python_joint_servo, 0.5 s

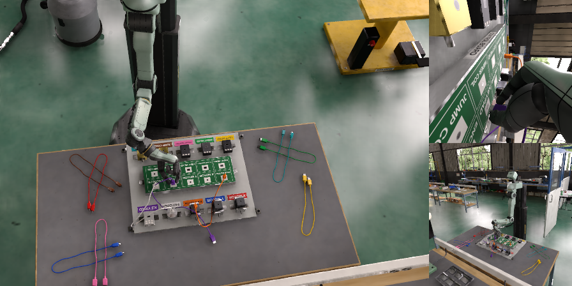R joints -1 0 106 57 -72 -122, 576 191 866, 74 29 -61, -28 95 12, 5, tips 22 41 148, 21 76 150, 8 54 76, -14 51 67. Torso joints 644. Base. Camera 1405 311 2754, -49 3 -87, -9 99 8
arm.servo_j([-0.022, -0.004, 1.850, 0.994, -1.261, -2.131])
arm.gripper.move(0.005)
arm.move_thumb(0.022, 0.041, 0.148)
arm.move_index(0.021, 0.076, 0.150)
arm.move_middle(0.008, 0.054, 0.076)
arm.move_ring(-0.014, 0.051, 0.067)
torso.move(0.644)
base.move(0.000, 0.000, 0.000)

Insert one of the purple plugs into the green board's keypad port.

arm.servo_j([-0.060, 0.093, 1.892, 0.848, -1.442, -1.866])
arm.gripper.move(0.012)
arm.move_thumb(0.021, 0.036, 0.148)
arm.move_index(0.020, 0.079, 0.150)
arm.move_middle(0.008, 0.055, 0.079)
arm.move_ring(-0.014, 0.050, 0.071)
